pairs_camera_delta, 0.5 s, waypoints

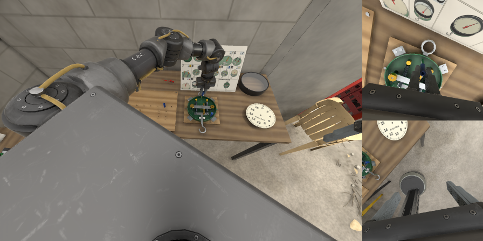R 458 77 317, 0 45 89, 83 50 -26, 110. L 147 -190 810, 0 45 89, 99 -11 6, 13. Base. Head 34 63. Camera 725, 0 -45 -89

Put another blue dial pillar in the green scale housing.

R: position x=+1 y=+0 z=+0 | L: position x=-1 y=+4 z=+5 grip=-13 | base forward=+0 left=+0 turn_left=+0.0 | head pan=-0.1 tilt=+0.0
